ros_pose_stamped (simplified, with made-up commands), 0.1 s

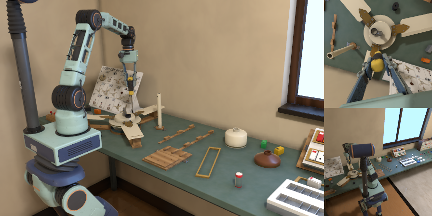R 532 174 257, -1 -3 -100, -54 84 -2, 31. Base. Camera -651 -1167 689, 69 65 -31, 67 -74 -3
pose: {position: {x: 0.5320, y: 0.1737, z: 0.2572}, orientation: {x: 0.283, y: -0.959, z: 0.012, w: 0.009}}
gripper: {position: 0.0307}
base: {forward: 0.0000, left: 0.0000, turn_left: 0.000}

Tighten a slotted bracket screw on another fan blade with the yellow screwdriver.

pose: {position: {x: 0.5328, y: 0.1736, z: 0.2572}, orientation: {x: 0.262, y: -0.965, z: 0.014, w: 0.005}}
gripper: {position: 0.0218}
